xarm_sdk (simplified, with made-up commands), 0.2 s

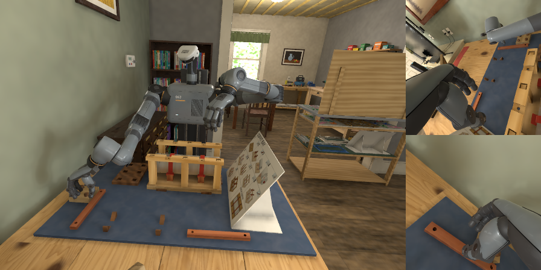R 721 -324 820, -1 0 -100, 7 -100 0, 38, tips 16 19 124, 26 74 125, 6 74 125, -15 75 121. L 539 160 1079, 0 0 -100, -81 59 0, 47, tips 17 -14 123, 26 -78 125, 6 -79 125, -15 -79 121. Base. Camera 1332 159 1322, -94 -5 -34, -7 100 5
right.set_servo_cartesian([721.0, -324.5, 819.9, -180.0, 0.3, 3.9])
right.set_gripper_position(340)
right.move_thumb(16.5, 19.2, 123.8)
right.move_index(26.0, 73.8, 124.7)
right.move_middle(5.6, 74.3, 124.6)
right.move_ring(-15.0, 74.5, 121.1)
left.set_servo_cartesian([539.4, 159.6, 1078.5, 180.0, -0.2, -125.9])
left.set_gripper_position(421)
left.move_thumb(16.7, -14.5, 123.5)
left.move_index(26.4, -78.1, 125.2)
left.move_middle(5.6, -78.8, 124.7)
left.move_ring(-15.4, -79.0, 121.2)
base.move(0.0, 0.0, 0.0)

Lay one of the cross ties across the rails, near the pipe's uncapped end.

right.set_servo_cartesian([720.2, -324.0, 801.7, -180.0, 0.3, 3.9])
right.set_gripper_position(337)
right.move_thumb(16.4, 19.2, 123.8)
right.move_index(25.9, 73.9, 124.3)
right.move_middle(5.6, 74.7, 124.7)
right.move_ring(-15.5, 74.3, 121.1)
left.set_servo_cartesian([539.6, 159.6, 1060.3, 180.0, -0.1, -125.9])
left.set_gripper_position(420)
left.move_thumb(16.8, -14.5, 123.5)
left.move_index(26.5, -77.9, 125.1)
left.move_ring(-15.7, -79.1, 121.2)
